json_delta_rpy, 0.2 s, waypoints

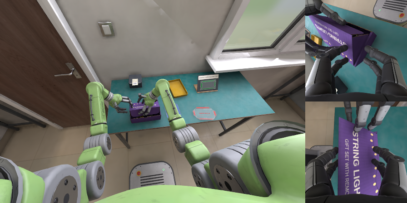R 522 21 122, -1 55 -83, 100 2 1, 82, tips 19 -49 147, 18 49 147, -18 50 147, -18 -50 147. L 531 117 128, -6 -57 -82, -38 77 -51, 40, tips 18 28 146, 18 -28 147, -18 -28 146, -18 28 146. Base. Camera 104 -8 803, 56 -7 -83, -12 -99 0

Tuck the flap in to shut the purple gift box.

{"right": {"position": {"x": -0.3, "y": -0.2, "z": -2.1}, "rotation": {"roll": -0.1, "pitch": -1.2, "yaw": 0.2}, "thumb": {"thumb_x": 0.0, "thumb_y": -0.2, "thumb_z": 0.0}, "index": {"index_x": 0.0, "index_y": 0.3, "index_z": 0.0}, "middle": {"middle_x": 0.0, "middle_y": -0.6, "middle_z": 0.1}, "ring": {"ring_x": 0.0, "ring_y": 3.8, "ring_z": 0.5}}, "left": {"position": {"x": 3.3, "y": 1.8, "z": 4.5}, "rotation": {"roll": 0.0, "pitch": 0.0, "yaw": 0.2}, "grip": 0.31, "thumb": {"thumb_x": 0.0, "thumb_y": -1.5, "thumb_z": 0.0}, "index": {"index_x": 0.0, "index_y": 1.9, "index_z": 0.0}, "middle": {"middle_x": 0.0, "middle_y": 1.9, "middle_z": 0.0}, "ring": {"ring_x": 0.0, "ring_y": -1.4, "ring_z": 0.0}}}
